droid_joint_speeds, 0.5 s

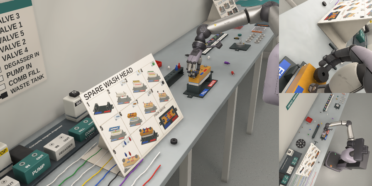R joints 125 59 41 96 143 55 106, 474 -193 99, 0 -1 -100, 11 99 -1, 33, tips 13 17 104, 20 63 105, 5 63 105, -8 33 55. Torso joints 770. Base. Camera -52 1092 711, 49 -75 -45, -85 -53 -5

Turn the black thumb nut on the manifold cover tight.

[-0.37, -0.62, 0.25, -0.70, -0.13, 1.16, -1.59, 0.58, 0.000, 0.000, 0.000, 0.000, 0.000, 0.000, 0.000, 0.000, 0.000, 0.000, 0.000, 0.000, 0.000, 0.000, 0.000, 0.000]
